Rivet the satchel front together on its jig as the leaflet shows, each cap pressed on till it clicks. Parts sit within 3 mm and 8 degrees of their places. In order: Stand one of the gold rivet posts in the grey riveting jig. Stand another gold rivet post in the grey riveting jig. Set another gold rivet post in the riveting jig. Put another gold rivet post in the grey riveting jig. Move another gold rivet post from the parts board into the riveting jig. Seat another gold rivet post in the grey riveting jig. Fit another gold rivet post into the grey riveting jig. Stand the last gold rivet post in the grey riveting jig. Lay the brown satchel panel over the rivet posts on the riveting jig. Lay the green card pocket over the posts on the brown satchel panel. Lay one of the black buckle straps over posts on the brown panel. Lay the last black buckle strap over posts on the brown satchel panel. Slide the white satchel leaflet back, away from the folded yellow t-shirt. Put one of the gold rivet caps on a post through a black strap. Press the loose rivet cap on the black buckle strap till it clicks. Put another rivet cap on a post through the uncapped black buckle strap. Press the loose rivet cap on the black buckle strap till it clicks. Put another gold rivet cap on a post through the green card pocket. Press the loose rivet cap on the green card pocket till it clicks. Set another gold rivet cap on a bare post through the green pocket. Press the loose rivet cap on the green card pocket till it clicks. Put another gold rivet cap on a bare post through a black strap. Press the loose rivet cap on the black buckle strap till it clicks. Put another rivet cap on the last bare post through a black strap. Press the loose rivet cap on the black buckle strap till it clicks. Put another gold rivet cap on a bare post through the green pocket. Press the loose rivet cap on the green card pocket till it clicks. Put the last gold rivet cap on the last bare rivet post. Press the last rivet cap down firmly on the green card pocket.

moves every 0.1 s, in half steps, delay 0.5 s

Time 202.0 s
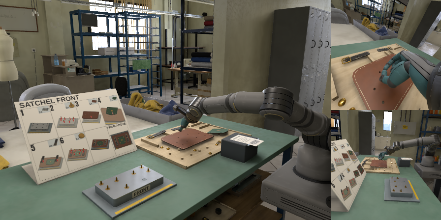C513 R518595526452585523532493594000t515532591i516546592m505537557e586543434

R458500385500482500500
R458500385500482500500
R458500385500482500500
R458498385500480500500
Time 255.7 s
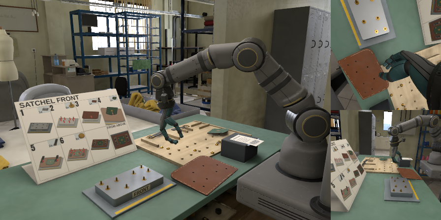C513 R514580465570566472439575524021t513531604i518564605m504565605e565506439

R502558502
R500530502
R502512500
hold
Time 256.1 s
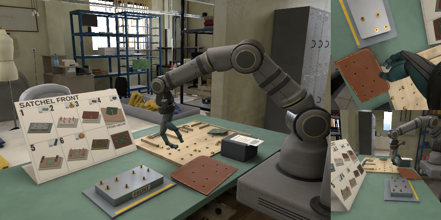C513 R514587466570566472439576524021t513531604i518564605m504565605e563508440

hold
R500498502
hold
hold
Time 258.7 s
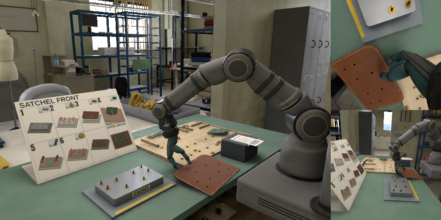C513 R521603460580552468452586520023t513531604i518565605m504569606e557515441

R502498502
Ri500500501
Ri501501501
Rt503516494i500501500m500492500
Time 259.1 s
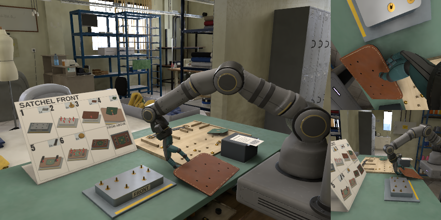C513 R520601460587535465467594513021t513531604i518564605m503565605e552524444

Rt504519492i500490499
Ri500486499m500489500
Ri500487498m500489499
Rt501506497i500487498m500489499
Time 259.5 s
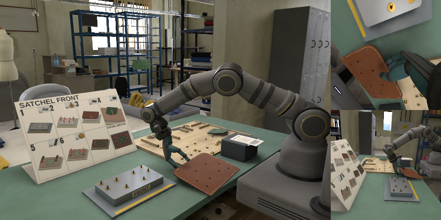C513 R520601460587534465468594513021t513531604i518564606m503565605e551525444

Rt501511495i500486497m501491498
Rt502517491i499485496m501494497
Rt502522486i499483494m501499496
Rt503525481m500503497
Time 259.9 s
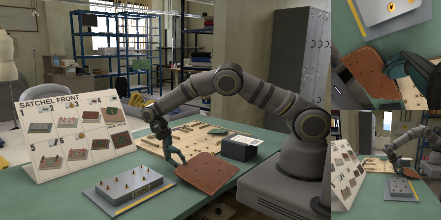C513 R520601460587534465468594513000t516545599i518556606m503556606e551525444

Rt503526479i498483494m500504497
hold
hold
hold
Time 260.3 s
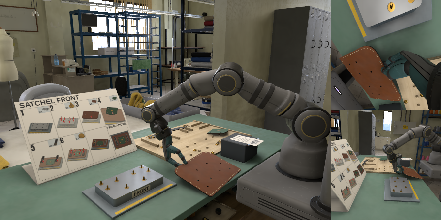C513 R520601460587535465468594513000t516545600i519555606m504555606e551525444

R496492506502504498500
R493484513506510496500
R487474519509516491500
R484468523511520489500
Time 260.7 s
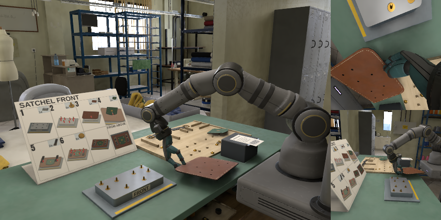C513 R520601460587535465468594513000t515552596i521558607m504563604e551525444

R482464525511522489500
R482464525511522489500
R487470521509518491500
R491478515508512493500
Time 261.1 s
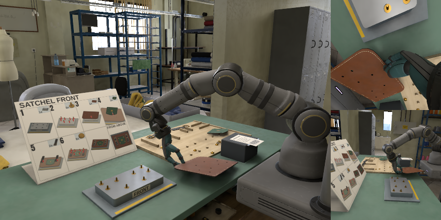C513 R519600461586534463470594516000t515552596i521558607m504564604e551525444

R497488508504506496500
hold
hold
hold
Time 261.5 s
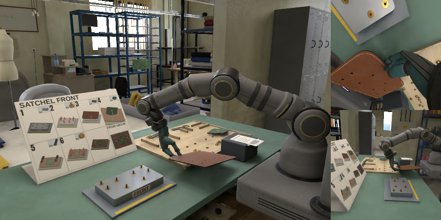C513 R516594465583532454479594527000t514552596i521557607m504565604e550529447

hold
hold
hold
R498498494500492500500
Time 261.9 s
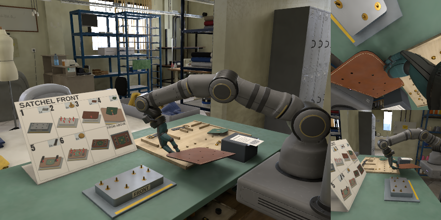C513 R515592466582531451482594530000t514552596i521557607m504565604e549531448

R495496488502482500500
R490496479504470500500
R488494471506464498500
R488494467506460500500
R487496465506460500500
R489496465506460500500
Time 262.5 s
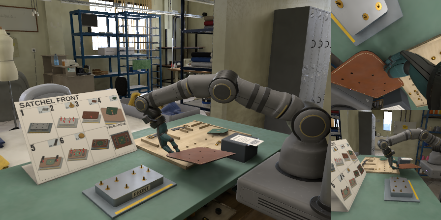C513 R515592466583531453481594529000t514552596i521557607m504565604e549531448

R489496465506458500500
R491494465506458502500
R491496465506458502500
R493494464506460502500
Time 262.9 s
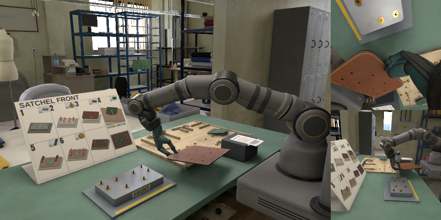C513 R513591461591532474475593528000t514552596i521557607m504565604e548531442

R493496464506460502500e509482451
R495496464504460504500
R495496464504458504500
R497496464504458504500
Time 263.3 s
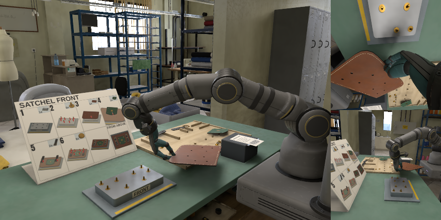C513 R511591456594533499468592524000t514552596i521557607m504565604e548529435

R498496466504460504500
R498498466504460504500
R498498468504460504500
R500498468504458504500
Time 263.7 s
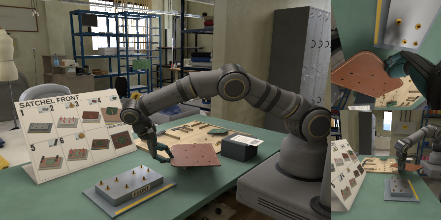C513 R509590450591534523461590518000t514552596i521557607m504565604e549525426

R502496470504458504500
R502498470502458502500
R502498472502460502500
R502500474500460502500
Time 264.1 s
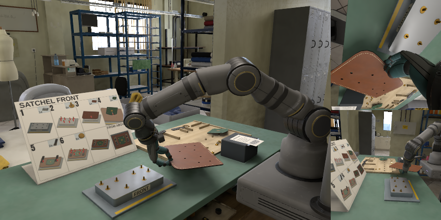C513 R508590443579535549455589509000t514552596i521557607m504565604e554519418

R502498476500460500500
R504500476500458500500
R502500476500458500500
R502500478500458500500
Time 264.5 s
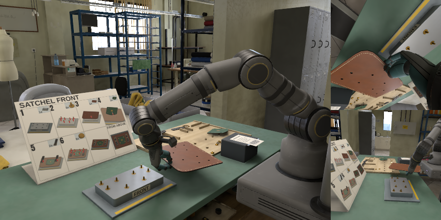C513 R508590439565536567452588500000t514552596i521557607m504565604e558515415

R503500480500458500500
R503502484500460500500
R503502484500460500500
R501502486500460500500
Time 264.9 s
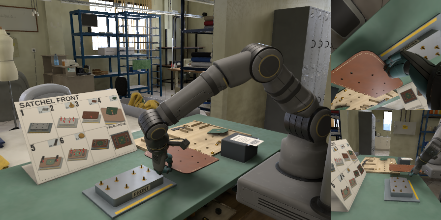C513 R507590435546536581453588488000t514552596i521557607m504565604e562511412

R501502486500458500500
R499502490500458500500
R499502492500458500500
R497502492500460500500
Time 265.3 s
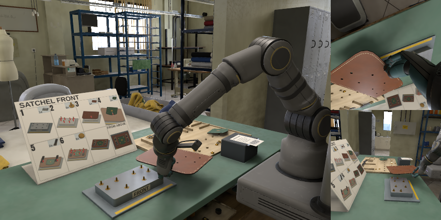C513 R507590431524536590458588476000t514552596i521557607m504565604e567506411

R497502492500460500500
R496502494500460500500
R496504496500458500500
R494504498500458500500
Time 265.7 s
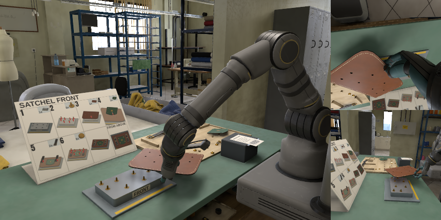C513 R506591429500536593466588466000t514552596i521557607m504565604e572503411

R492504499500458500500
R490504501500460500500
R488504503500460500500
R486504505500458500500e512492505
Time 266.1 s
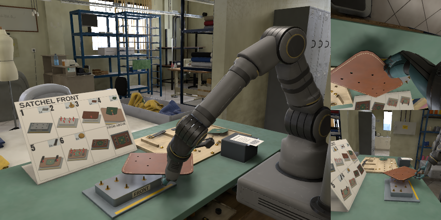C513 R504592427477536590475588459000t514552596i521557607m504565604e576500413

R484504505500458500500
R482504505500458502500
R480506507500460502500
R478504508500458500500
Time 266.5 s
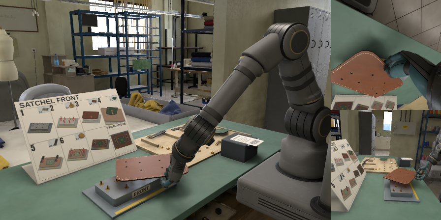C513 R502593426454536581487588454000t514552596i521557607m504565604e579498415

R478504508500460500500
R484500507500472500500
R492500505
hold
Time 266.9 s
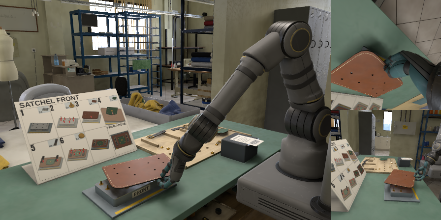C513 R498594426435536567499588452000t514552596i521557607m504565604e580497416

hold
R500498502500500502500
hold
hold
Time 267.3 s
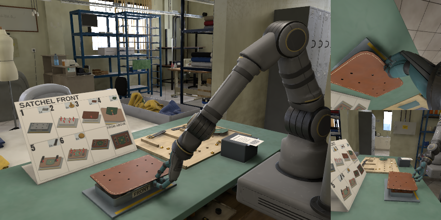C513 R494595427422536552510588453000t514552596i521557607m504565604e580496418

hold
hold
hold
R500496502
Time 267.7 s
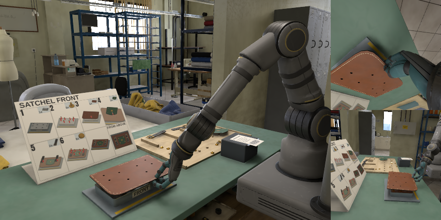C513 R494595427422536551510588453000t514552596i521557607m504565604e580496419

R498496504
hold
hold
R500498502
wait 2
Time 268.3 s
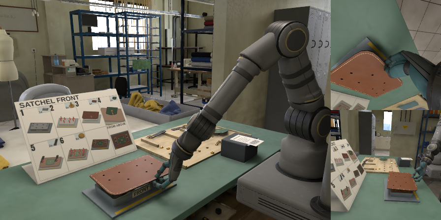C513 R494595427422536551509588453000t514552596i521557607m504565604e580496418

R496498502500494500500
R494500504500490500500
R494500504
hold
R500498502500498500500
hold
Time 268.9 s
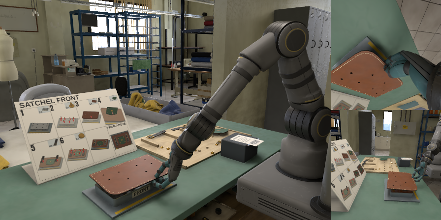C513 R494595427422536551509588453000t514552596i521557607m504565604e580496418

hold
hold
hold
R500504502498498504500
